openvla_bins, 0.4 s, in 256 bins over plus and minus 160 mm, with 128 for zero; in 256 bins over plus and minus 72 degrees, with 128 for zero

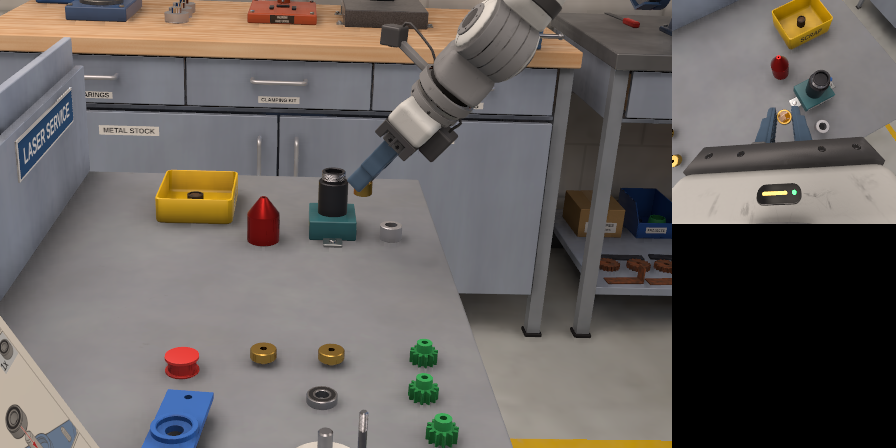R 34 -57 1095, -61 61 50, 38 -33 86, 21. Camera 453, 4 -93 -37

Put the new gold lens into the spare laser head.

108 95 171 128 136 131 39
